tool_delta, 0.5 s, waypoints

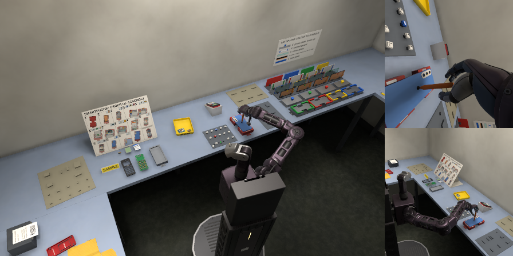R 364 1335 1441, 19 85 49, -77 -18 62, 34, tips 12 16 104, 20 63 105, 5 62 105, -9 33 55, -18 33 50. Base. Camera 2276, 1 72 70, 100 -1 0

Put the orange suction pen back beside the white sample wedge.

R506498501491440471499t500500500i500500500m500500500l500500500 B500500500
